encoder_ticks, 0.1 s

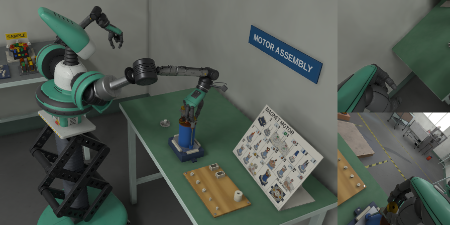R joints -23 134 2 74 128 -111 165, 372 -529 232, -2 1 -100, -100 -7 1, 18, tips 11 26 124, 24 57 125, 6 61 125, -10 43 56, -22 42 51. L joints 84 58 -35 123 -94 101 -146, 411 183 338, -1 0 -100, -91 42 1, 8, tips 15 -31 124, 15 -63 126, 7 -44 74, -10 -40 66, -22 -39 59. Torso joints 260. Base. Camera -631 -1512 1161, 55 64 -54, 77 -64 3
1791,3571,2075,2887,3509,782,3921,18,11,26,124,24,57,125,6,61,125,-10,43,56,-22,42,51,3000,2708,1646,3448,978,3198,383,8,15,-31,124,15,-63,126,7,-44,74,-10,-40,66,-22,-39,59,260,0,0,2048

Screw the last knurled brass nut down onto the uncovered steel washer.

1791,3570,2075,2887,3508,780,3921,19,11,26,124,23,58,125,6,62,125,-10,42,56,-22,42,51,3000,2707,1646,3448,978,3198,383,7,15,-31,124,15,-62,125,7,-44,74,-10,-40,66,-21,-39,59,260,0,0,2048
